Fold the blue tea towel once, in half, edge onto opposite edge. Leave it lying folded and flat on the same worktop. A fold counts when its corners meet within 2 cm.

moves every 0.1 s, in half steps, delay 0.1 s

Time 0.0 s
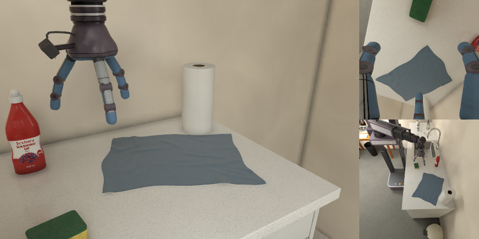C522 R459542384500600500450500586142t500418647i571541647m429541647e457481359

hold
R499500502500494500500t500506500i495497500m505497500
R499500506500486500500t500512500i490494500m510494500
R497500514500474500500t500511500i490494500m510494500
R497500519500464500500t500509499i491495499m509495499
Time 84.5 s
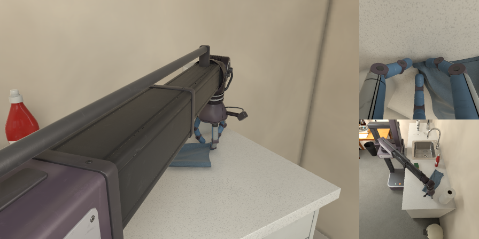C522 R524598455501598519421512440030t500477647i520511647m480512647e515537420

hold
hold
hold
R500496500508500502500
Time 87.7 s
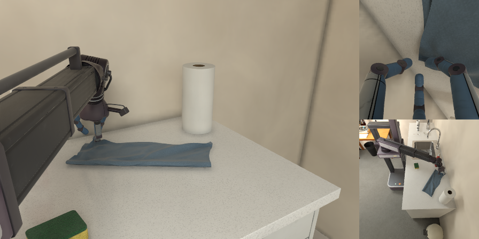C522 R431591459480589542447526419030t500477647i520512647m480512647e444537409

R500518509471512507500
R499520511464516508500
R499522511460518503500
R497520510456516497500
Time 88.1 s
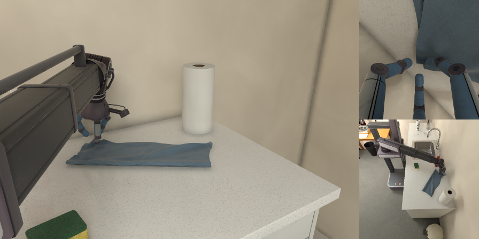C522 R431594460479593529441512420030t500477647i520512647m480512647e445537416

R495520509456514489500
R495516509456510485500
R496510507463508484500
R497504505473506487500
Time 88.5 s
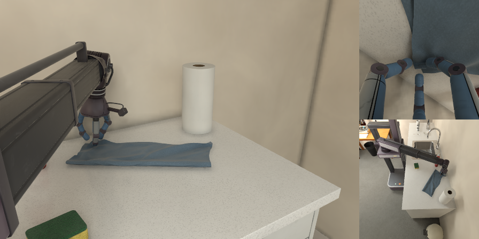C522 R431597461486599507435496424030t500477647i520512647m480512647e441537430

R499500502484504491500
R500500500491502495500
hold
hold
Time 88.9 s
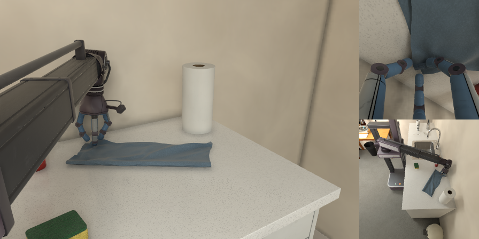C522 R431598461491600498433492426030t500477647i520512647m480512647e438536437

hold
Rt500503500i497498500m503498500
Rt500506500i495497500m505497500
Ri494497500
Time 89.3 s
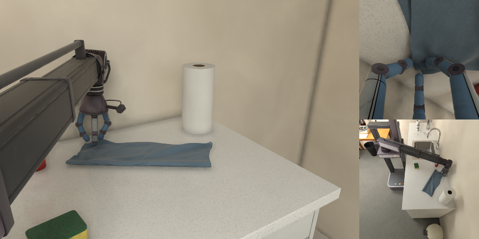C522 R431598461491600497433492426027t500479647i519511647m482511647e438536438

Rt500506500i494497500m505497500
Rt500506500i494497500m505497500
Rt500506500i494497500m505497500
Rt500506499i494497499m505497499
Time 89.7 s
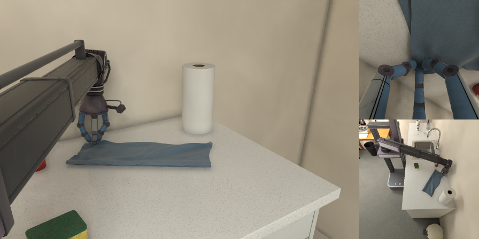C522 R431598461491600497433492426012t500487647i512507647m488507647e438536438

Rt500506499i494496499m505497499
Rt500505500i495497500m505497500
Rt500504500i495497500m504497500
Rt500505500i494496499m505497499
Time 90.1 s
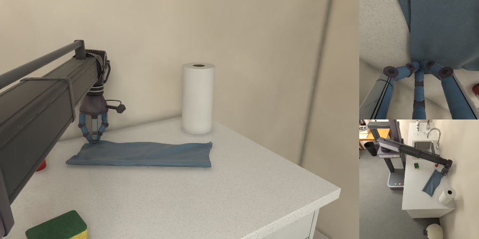C522 R431598461491600498433492426001t500492647i507504648m492505648e438536438

Rt500506499i493496498m507496498
Ri495497498m508496498
Rt500509496i488493493m511493494
Rt500521487i473484479m526485480
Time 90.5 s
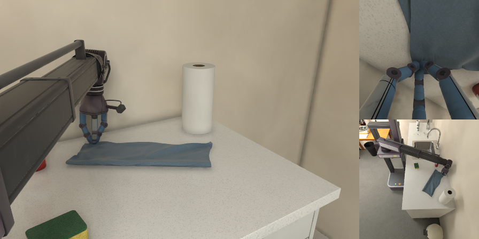C522 R431598461491600498433492426000t500493649i506504649m492505649e438536438

Rt500531477i462478463m537479464
Rt500534474i460477458m540477459
hold
hold
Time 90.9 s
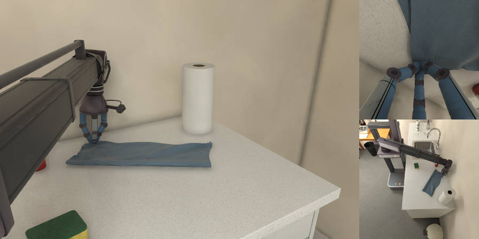C522 R431598461491600498433492426000t500495648i505503648m493505649e438536438

hold
R501498498505500507500
R500496496510500515500
R498492492514500524500
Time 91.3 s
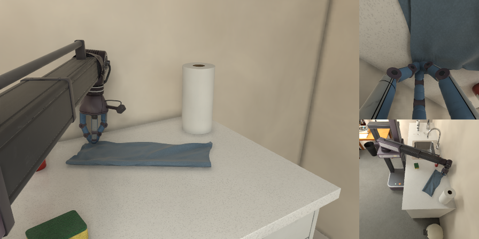C522 R431598461489599499434492426000t500495648i505503648m493505649e438536437

R491488491519500528500
R487486491517502528500
R487488491514502521500
R492492493508502514500
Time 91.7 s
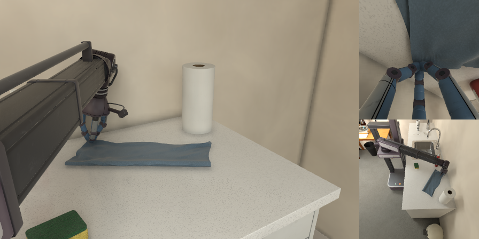C522 R429596460475597508435489425000t500495648i505503648m493504649e444536431

R495496497505500507500
R498498499
hold
hold
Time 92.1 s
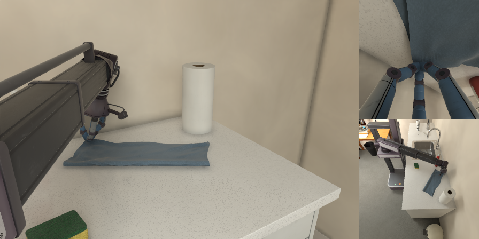C522 R428595459471595510435488425000t500495648i505503648m493504649e446537428

hold
R498504499495500493500
R496508500492500486500
R493512501485498478500
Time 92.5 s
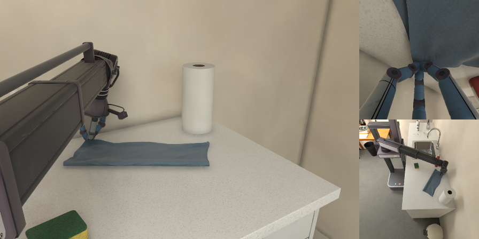C522 R428596459473596509435489425000t500495648i505503648m493504649e446537428

R493512501481498472500
R495510502483498472500
R495506502486500479500
R496502500492500486500m537479461
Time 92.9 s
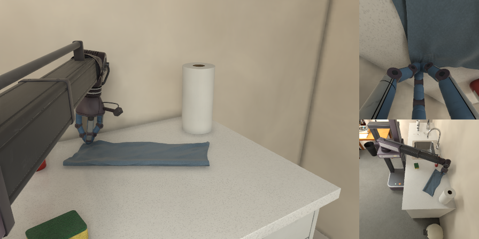C522 R427597459486599501434491425000t500496647i503505648m494502648e438537433

Rt500531476
R500500500
hold
hold
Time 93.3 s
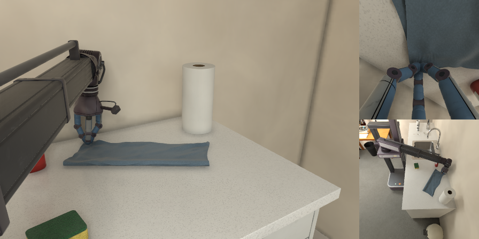C522 R427598459490600498434492426000t500496647i503505648m493502648e435536436

Rt500528479i466477465m535481466
Rt500511490i484488483m518491484
Rt500489498i508501496m496504496
Rt500483500i516507499m487509499
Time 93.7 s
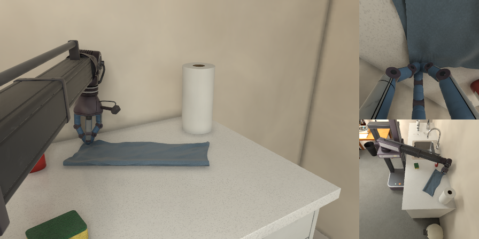C522 R427598459490600498434492426000t500494646i504504647m493502647e435536436

Rt500485501i515507501
hold
hold
hold
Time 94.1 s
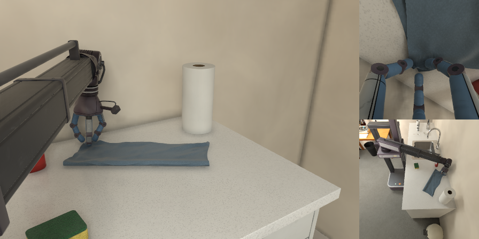C522 R427598459490600498434492426027t500478646i519511647m481511646e435536436

hold
hold
R501500503501500498500t500504500i496497500m504498500
R500500504500500496500
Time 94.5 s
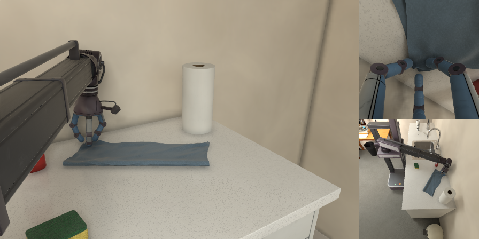C522 R427598459490600498434492426029t500478646i519511647m480511646e435536436

R499500506t500504500i495497500m504498500
R500500504t500504501i495497500m504498500
Rt500504501i495498500m504498500
Rt500505500i495497500m504498500
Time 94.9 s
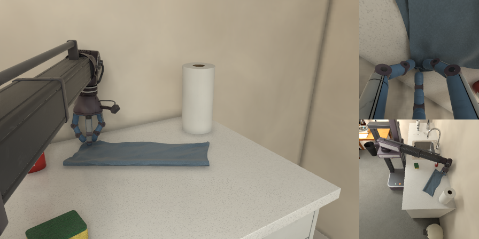C522 R427598460492600498434493426017t500484647i514508647m485508647e434536436

Rt500506500i495497500m505498500
Rt500506500i495497500m505498500
Rt500505500i495497500m505497500
Rt500506500i495497500m505497500
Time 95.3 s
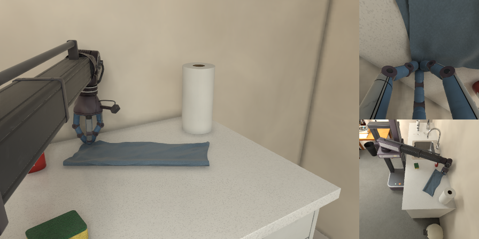C522 R427598460492600498434493426004t500491647i508505647m490506647e434536436

Rt500506500i494497500m505497500
Rt500506499i493496499m505497499
Rt500506499m507496499
Rm508495498
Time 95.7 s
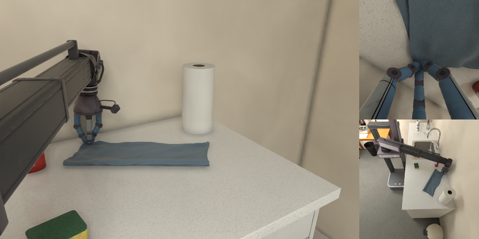C522 R427598460492600498434493426000t500494648i506503649m492504648e434536436

Rt500515492i480489487m518490488
Rt500527482i467481472m531482473
Rt500535472i459476456m539477458
Rt500534473m538477459
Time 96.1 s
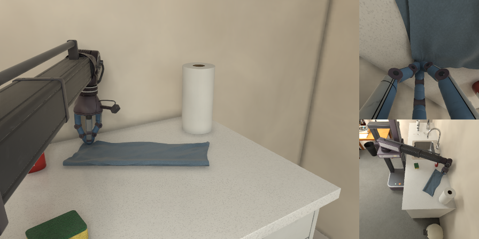C522 R427598460492600498434493426000t500496648i505504649m495504648e434536436

R500500500504500500500
R499500497512500502500t500533474
R500498496522500505500
R500494491533502507500
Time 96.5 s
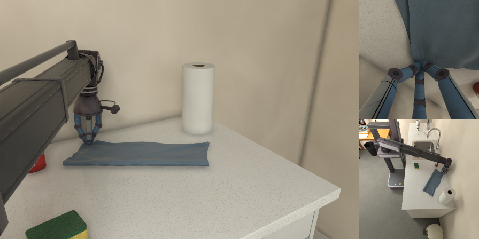C522 R427598460492600501434495425000t500496648i505504649m495504648e434536435

R500490488539502508500
R500484484544502508500
R499478481544502508500m538477460
R499472481544502508500
